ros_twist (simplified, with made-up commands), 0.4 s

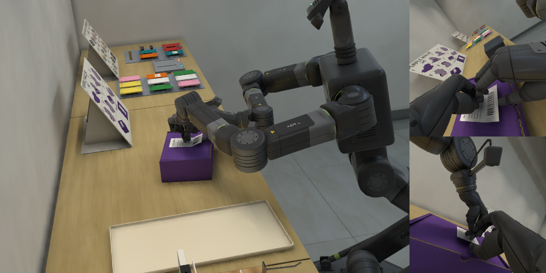R 536 -32 902, 77 6 -64, 64 -13 76, 25, tips 16 26 125, 24 70 127, 7 63 126, -10 41 65, -21 39 59. L 581 -31 888, 3 -19 -98, -43 89 -18, 0, tips 14 -56 119, 21 -49 124, 5 -40 118, -10 -43 56, -22 -42 51. Base. Camera 319 1759 1643, 10 -92 -38, -99 -8 -8

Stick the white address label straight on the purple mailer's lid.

right_twist: {linear: {x: -0.005, y: -0.001, z: 0.001}, angular: {x: 0.00, y: 0.00, z: 0.00}}
right_gripper: {position: 0.016}
right_thumb: {thumb_x: -0.001, thumb_y: 0.015, thumb_z: 0.000}
right_index: {index_x: 0.000, index_y: -0.020, index_z: -0.002}
right_middle: {middle_x: 0.000, middle_y: 0.000, middle_z: 0.000}
right_ring: {ring_x: 0.000, ring_y: -0.003, ring_z: 0.001}
right_little: {little_x: 0.000, little_y: 0.000, little_z: 0.000}
left_twist: {linear: {x: 0.000, y: 0.001, z: 0.000}, angular: {x: 0.00, y: 0.00, z: 0.00}}
left_gripper: {position: 0.000}
left_thumb: {thumb_x: -0.011, thumb_y: 0.072, thumb_z: 0.037}
left_index: {index_x: 0.012, index_y: -0.037, index_z: 0.019}
left_middle: {middle_x: 0.000, middle_y: -0.037, middle_z: 0.018}
left_ring: {ring_x: 0.000, ring_y: -0.001, ring_z: -0.003}
left_little: {little_x: 0.000, little_y: -0.001, little_z: -0.002}
cmd_vel: {linear: {x: 0.000, y: 0.000}, angular: {z: 0.000}}
